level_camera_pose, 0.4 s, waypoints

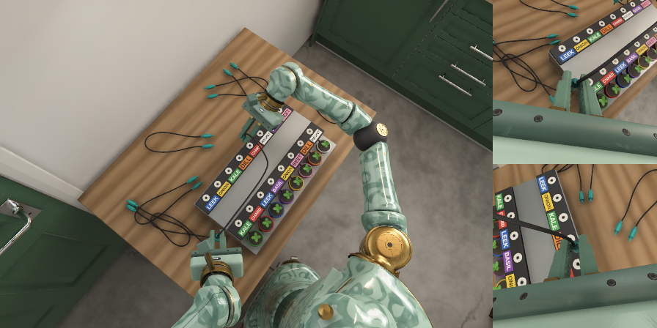R 40 869 383, -50 71 -49, -70 0 71, 12. L -32 802 85, -4 71 71, 100 -1 7, 12. Base. Camera 1030, 5 95 32, 100 -5 0
R510717346450571451430500571012 L492700271496571571600499507012 B500500500

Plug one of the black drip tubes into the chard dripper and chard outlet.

R521718353450571451431500572000 L511717275497570571600499505000
